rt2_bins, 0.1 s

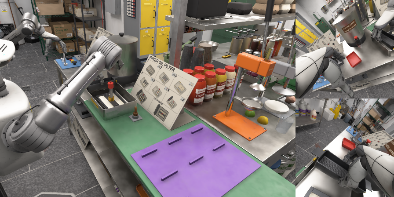R 598 206 93, 1 0 -100, 17 98 1, 53, tips 13 15 134, 26 84 136, 6 85 135, -11 85 131. L 464 491 232, 0 0 -100, -100 0 0, 104, tips 9 10 133, 25 -112 135, 7 -113 135, -11 -113 131. Base. Camera -10 -840 676, 61 60 -51, 72 -69 4

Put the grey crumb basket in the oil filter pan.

0 129 128 127 130 129 128 160 128 128 128 128 128 128 128 128 128 128 128 128 128 128 128 128 128 128 0 128 128 128 128 128 128 128 128 128 128 128 128 128 128 128
